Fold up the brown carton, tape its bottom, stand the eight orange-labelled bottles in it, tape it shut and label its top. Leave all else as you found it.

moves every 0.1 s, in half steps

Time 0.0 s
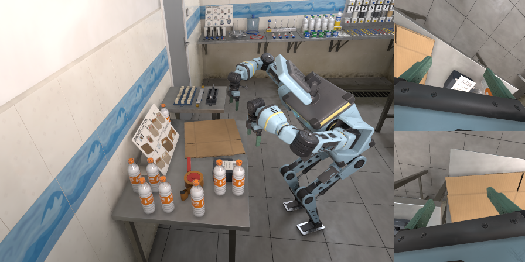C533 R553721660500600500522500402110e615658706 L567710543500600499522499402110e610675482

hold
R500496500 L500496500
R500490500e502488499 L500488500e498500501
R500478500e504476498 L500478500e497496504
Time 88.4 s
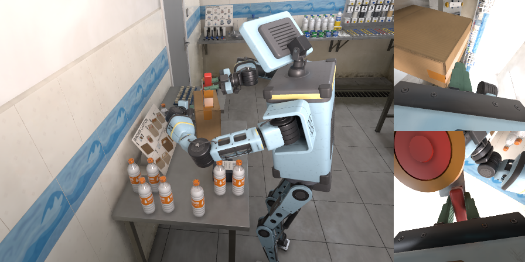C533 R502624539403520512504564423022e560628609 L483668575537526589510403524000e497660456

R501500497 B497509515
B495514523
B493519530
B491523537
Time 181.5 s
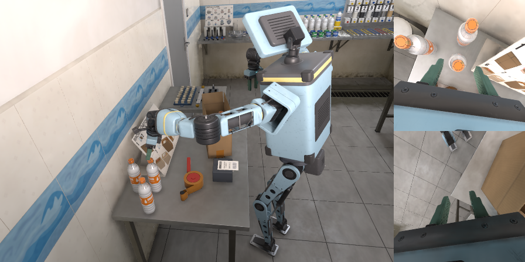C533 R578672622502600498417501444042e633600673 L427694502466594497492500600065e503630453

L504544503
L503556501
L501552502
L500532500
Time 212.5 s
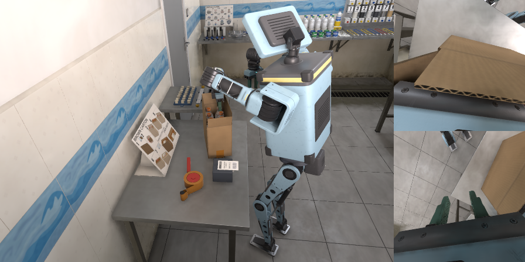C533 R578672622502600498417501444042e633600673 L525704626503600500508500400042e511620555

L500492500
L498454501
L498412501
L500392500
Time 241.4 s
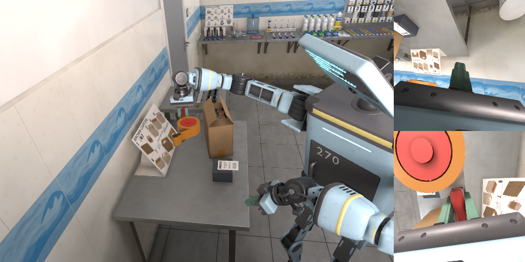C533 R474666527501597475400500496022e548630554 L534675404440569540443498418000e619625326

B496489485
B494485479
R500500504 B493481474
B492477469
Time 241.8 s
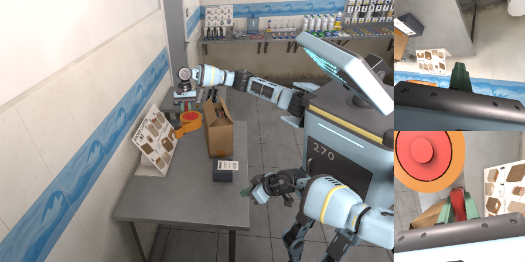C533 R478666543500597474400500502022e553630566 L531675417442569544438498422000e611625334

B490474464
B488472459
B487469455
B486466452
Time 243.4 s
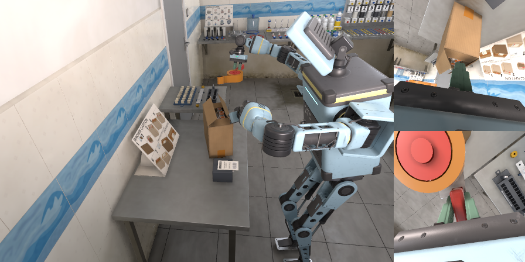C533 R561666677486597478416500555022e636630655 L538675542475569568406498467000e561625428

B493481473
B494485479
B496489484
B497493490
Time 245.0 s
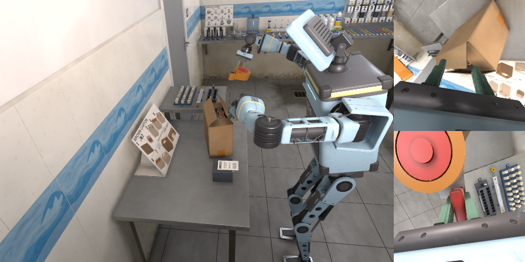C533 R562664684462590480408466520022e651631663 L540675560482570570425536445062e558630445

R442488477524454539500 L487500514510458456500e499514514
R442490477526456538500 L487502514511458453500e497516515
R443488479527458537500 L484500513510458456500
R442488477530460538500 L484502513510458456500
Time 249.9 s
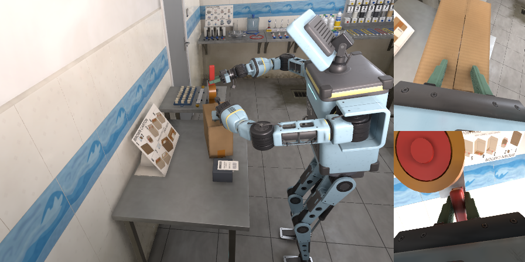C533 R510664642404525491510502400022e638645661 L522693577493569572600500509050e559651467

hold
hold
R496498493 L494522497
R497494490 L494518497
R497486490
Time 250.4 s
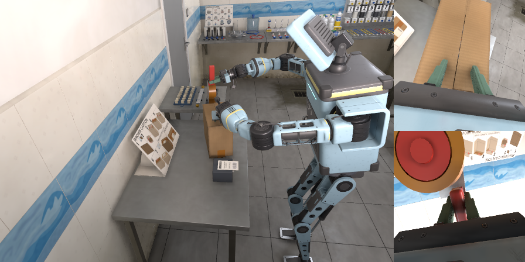C533 R510664642404525491510503401022e638645661 L522693577493570571600500509050e559650467

R498476492495500498500
R500472491497500499500
R499472489
R498474492
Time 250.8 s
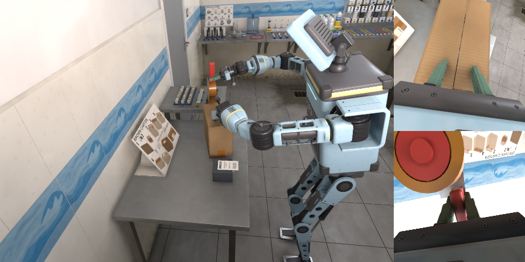C533 R510658641404525492509504401022e638643661 L522693577493570571600500509050e559650468

R498474492497498499500
R498474492
R498474492497500499500
R497470490500500500500
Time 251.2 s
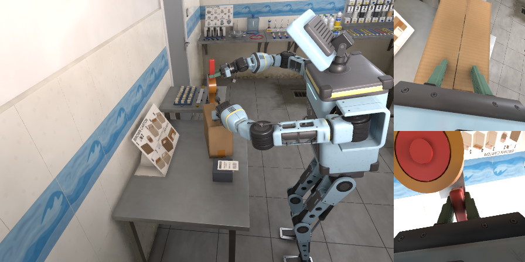C533 R510653640404526492509506401022e638641661 L522693577493570571600500509050e559650468

R498466488503500501500
R497468479505500502500e496486500
R499476473507500501500
R501490468509500500500
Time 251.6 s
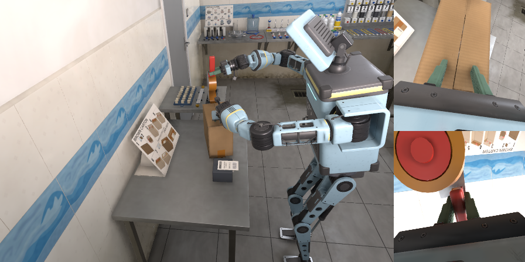C533 R510646635404526494509510401022e637639661 L522693577493570572600500509050e559650468

R501504468510500501500
R500512466510498501500
R499510469510498501500
R498506480
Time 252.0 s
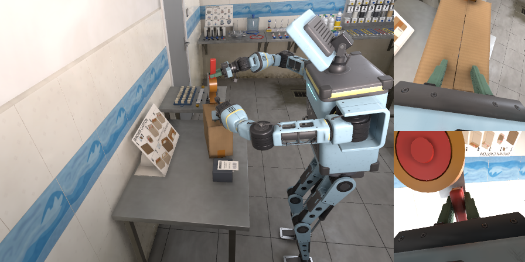C533 R511647628403525495510518402022e635640660 L522693577493570571600500509050e559650468

hold
hold
R499506485504500500500
R499508469509500500500
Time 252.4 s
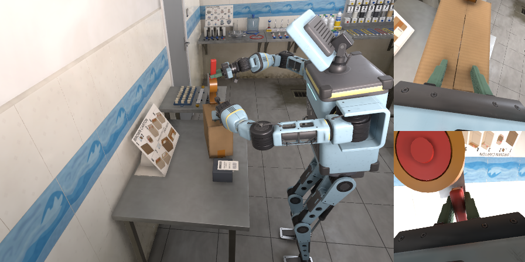C533 R511647626403525495510520403022e635640660 L522693577493570571600500509050e559650468

R500508459509500500500
R500508459509500500500
R500508450509500500500
R501508443509500500500
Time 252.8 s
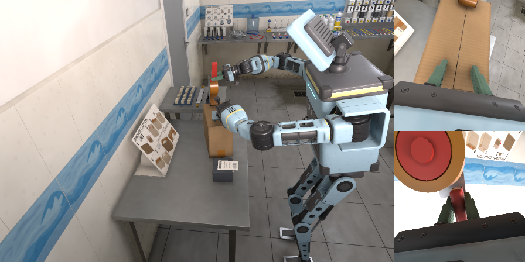C533 R512648616403524498509528405022e631642659 L522693577493570572600500509050e559651468

R501510436509500500500
R501510436510500501500
R501510436510500501500e464504483
R500510438509500500500
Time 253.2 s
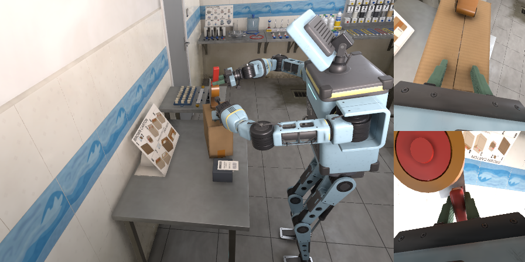C533 R514648602403523500508537407022e623643656 L522693577493570572600500509050e559650468

R500510438509500500500
R501510440509498500500
R501510440509498500500
R501512440509500500500
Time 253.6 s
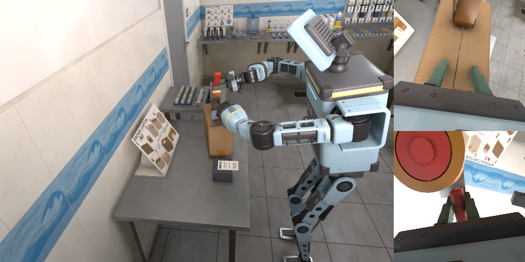C533 R515649590403523502509545411022e615645651 L522693577493570572600500509050e559650468

R501510440507500501500
R501510443506500499500e459504470
R499508464e473500480
Re490500494
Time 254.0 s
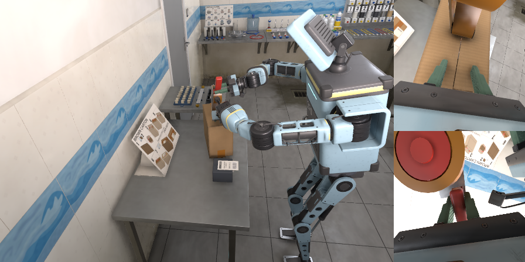C533 R516650580403523503508549414022e607646645 L522693577493569572600500509050e559650468

hold
hold
R496504502498500501500 L492500461
R496504497 L490484423
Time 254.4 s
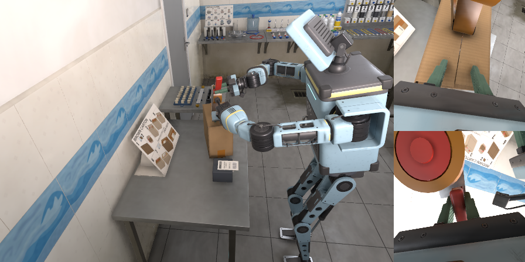C533 R516650580403522503508550414022e606646645 L521693572493570571600500509050e559650465

R499508473503500501500 L483474402
R503510448507500501500 L479474404e499482419
R506510440509500500500 L474484407e504488425
R503510439509500500500 L472490408e507496430
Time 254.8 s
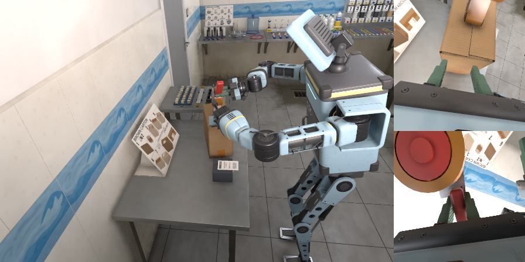C533 R517651570402522505508555417022e600647640 L517688551493571570600501510050e558647446

R503510439510500501500 L472494408e511502432
R505510438510498501500 L471492406e513502436
R505510443510498501500 L472490408e515500439
R504510450510500501500 L472492408e517500443
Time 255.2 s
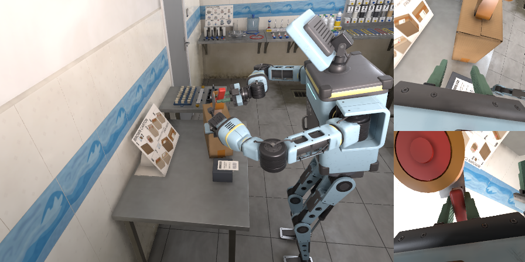C533 R518653557402520506508563423022e592647630 L511686531493571570600501510050e561647432

R504512452510500501500 L471492409e517500447
R502512453509500500500 L471492409
R504514452509500500500 L472492408
R505512451507500501500 L473492414
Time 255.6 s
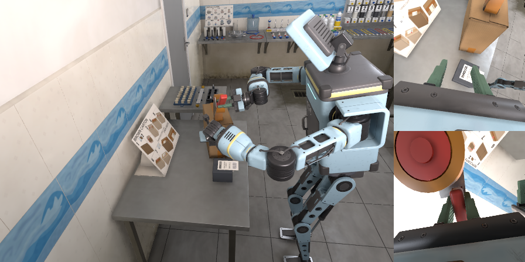C533 R519655547402519508507569428022e586648620 L505683511493571570600501510050e565647421

R504514452510500501500e475500454 L485496447
R504514452510500501500e477498453 L495500482499500498500
R504512457507500501500
R504512461507500501500 L499500503
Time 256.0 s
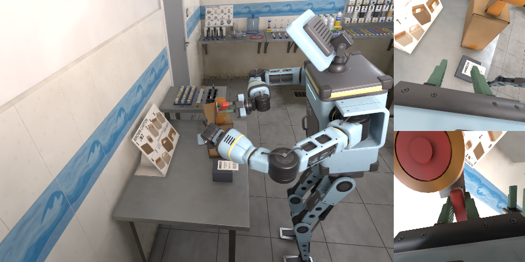C533 R520658538402517510506575434022e581648610 L503683507493571570600500510050e567647418

R503514464510500501500
R504514461509500500500
R502514462507500501500
R502514462507500501500
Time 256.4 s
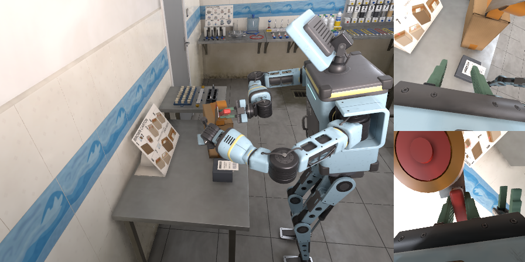C533 R520661530402515512505581441022e578649601 L503683507493571570600500510050e567647418

R503516464509498500500e490498460
R503516464509498500500
R502518467513500502500
R504526466514500501500
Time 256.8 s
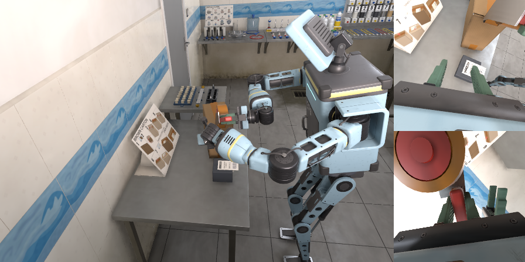C533 R521665522402514512505584446022e576650593 L503683507493571570600500510050e566647418

R503530476514500501500
R501528490514500501500
R499524514510500501500
R498518530
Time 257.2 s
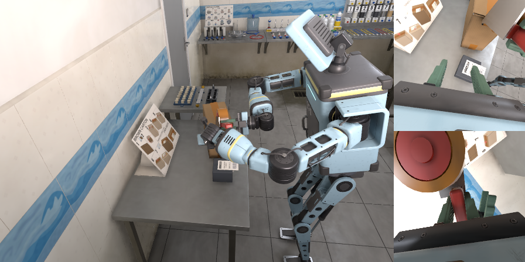C533 R521671521402512513505588452022e576652590 L503683506493571570600500510050e566647418

R498516526
R499516514e501500506
R499510507e499496498
R498502505
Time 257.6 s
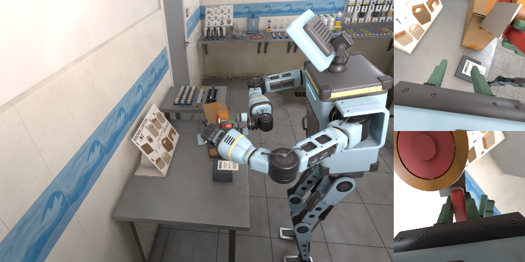C533 R521673523402513512505587451023e577653593 L503683506493571570600500510050e566647418

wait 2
R498496505
R497498504
R497512504
R499530503
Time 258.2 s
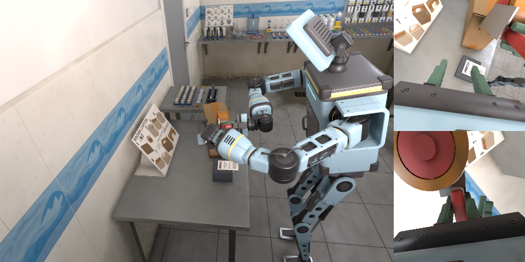C533 R521675523402513512505587451023e577654593 L503683507493571570600500510050e566647418

R500540504
R499536507
R497510520493502499500
R496484534483502498500e507492537
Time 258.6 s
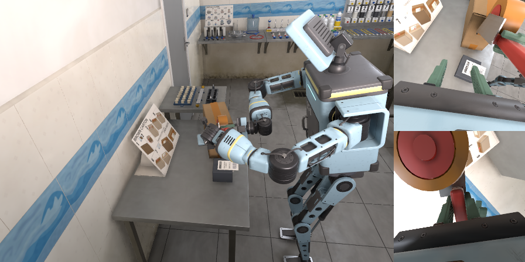C533 R521680525402514512506584446023e578658594 L503683506493571570600500510050e566648418

R495470541478500498500e508486548
R496468543477500499500e509488550
R496472543476502497500e511494549
R495468541477502499500e513494545
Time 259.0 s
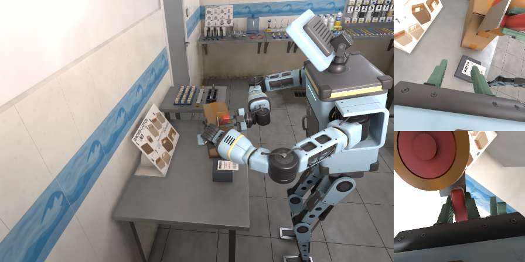C533 R520674533402519508508570429023e580657604 L503683507493571570600500510050e566648418

R496466539477502499500e516492546
R497472536478502498500e515494540
R499486510e501496506
R501498477507502501500
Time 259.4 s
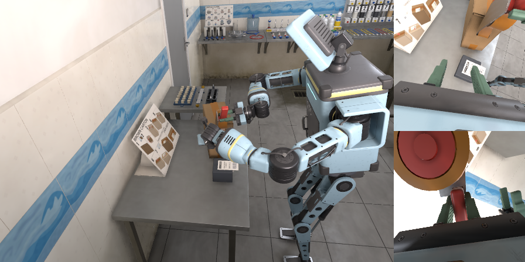C533 R520670537402521506508561421023e583656611 L503683507493571570600500510050e567647418

R504502452514502501500
R504500445514500501500
R505502447513500502500
R505496456510500501500
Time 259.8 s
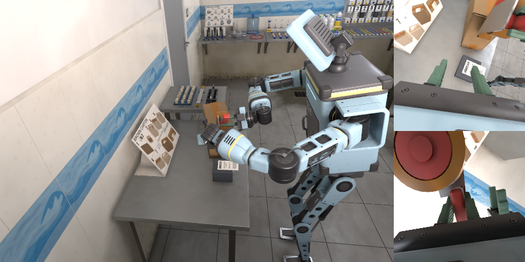C533 R521670526402519508507568427022e579657600 L503683507493571570600500510050e566647418

R504464475e488476474
R501426497500500500500e490458499
R501408506496498500500e492452511
R501410511496500500500e494456510
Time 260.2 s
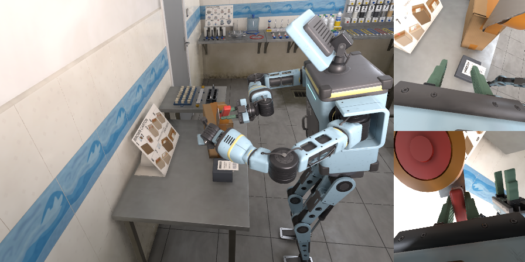C533 R521656525402520507508566426022e577650597 L503683507493571570600500510050e566647418

R500408509496500500500e495454507
R499412507496500500500e497456506
R500444504e497472504
Re499490503
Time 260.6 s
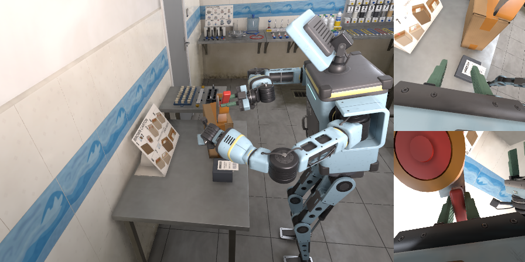C533 R521641526402520507508564424022e576642598 L503683507493571570600500510050e567647418

hold
hold
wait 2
R502500499
R504500500 L501500497
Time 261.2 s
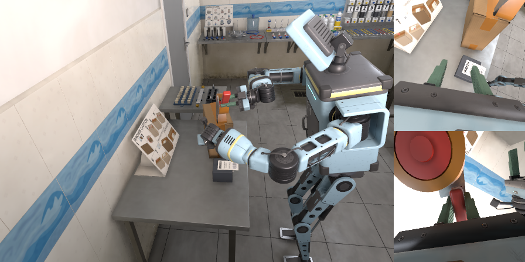C533 R521642526402520507508564424022e576642598 L503683507493571570600500510050e566647418

hold
hold
hold
B500501500
B501503502
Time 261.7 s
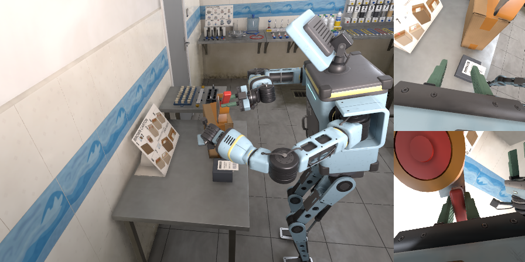C533 R521642526402520507508564424022e576642598 L503683506493571570600500510050e567647418

B503506504
B505510506
R498500496 B506514508
B507518511
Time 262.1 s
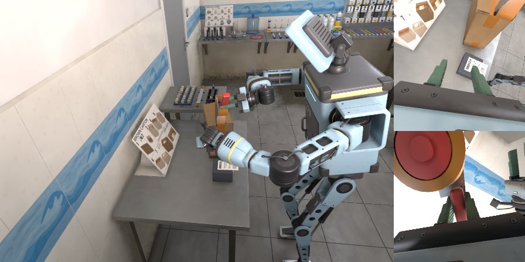C533 R519642520402520505509564424022e573642593 L501683500492571570599500511050e566647413

B509521513
B511524515
B512527517
B512530518
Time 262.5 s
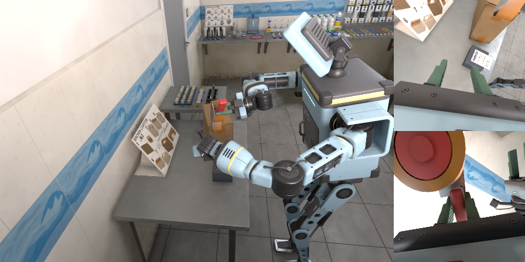C533 R513642505402520501512564424022e564642580 L496683484489571570599500516050e565647399

B513533519
B514535521
B515536522
B516537523
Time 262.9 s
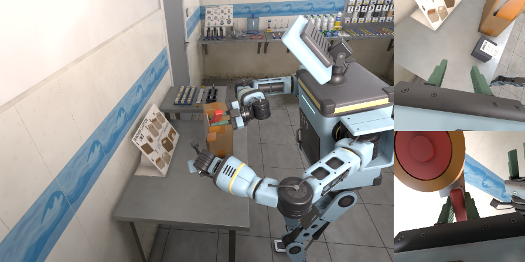C533 R506642482402520495517564425022e552642560 L491683460484571569598500522050e565647380

B516539523
B516539524
B516539524
B516539524
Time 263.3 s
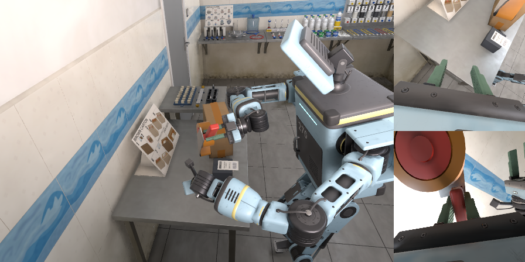C533 R500642455403520488522564427022e540642537 L486683433480571568596500529050e566647358

B516538523
B516538523
B515536522
B514534520
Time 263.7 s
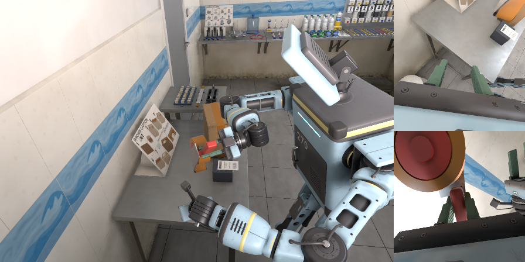C533 R496642429404520481527564428022e530642514 L484683406475571566594500535050e568647337

B513532519
B512529518
B511526516
B510523514
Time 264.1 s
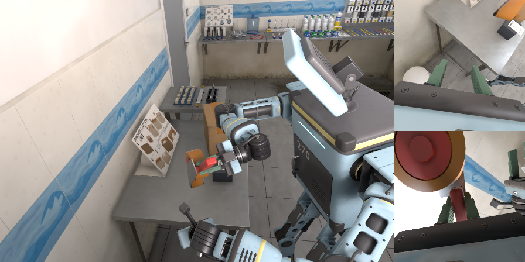C533 R494642409405520476531564430022e524642495 L483683385472571565592500540050e571647321

B509520512
B507517510
B505513508
B504509506
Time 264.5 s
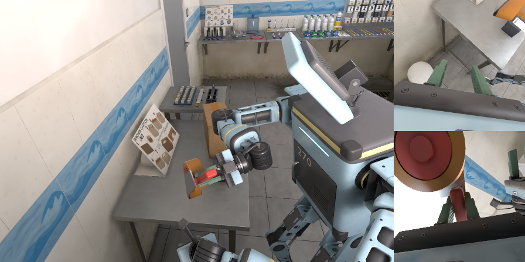C533 R493642397406520473533564431022e521642484 L483683372470571564590500543050e573648311

B502505503
hold
hold
hold
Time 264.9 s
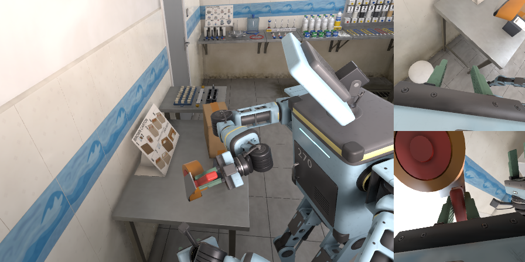C533 R493642395406520473534564431022e520642482 L483683371469571564590500544050e574648310

hold
hold
hold
hold
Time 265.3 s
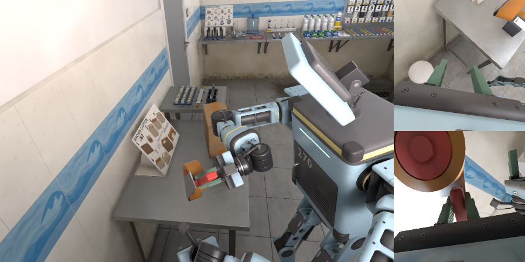C533 R493642395406520473534564431022e520642482 L483683371469571563590500544050e574647310

R494524540482502485500
R488550577465506469500
R482564596458508461500e510572602
R484560595458510461500e519562601
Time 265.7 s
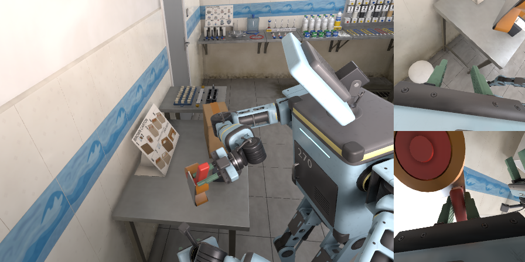C533 R491651408410532470541540418022e521653496 L483683371469571563590500544050e574648310

R486558592458514461500e527556599
R487558589461516462500e534552595
R486558592463518461500e541546592
R486560595464520460500e546538591
